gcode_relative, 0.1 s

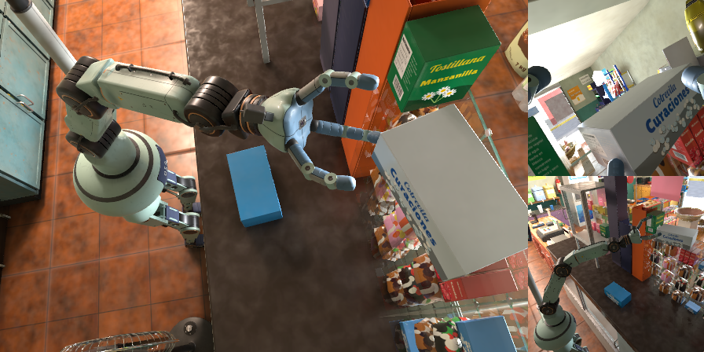R 636 -410 1680, 80 -53 28, -7 -56 -83, 123, tips 0 -69 147, 60 35 147, -60 34 146. Camera 516 -620 2121, -3 37 -93, 98 -15 -10

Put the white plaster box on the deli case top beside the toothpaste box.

G91 G1 X-2.6 Y-6.3 Z-0.7 A0.0 B0.0 C-0.6 S122.4
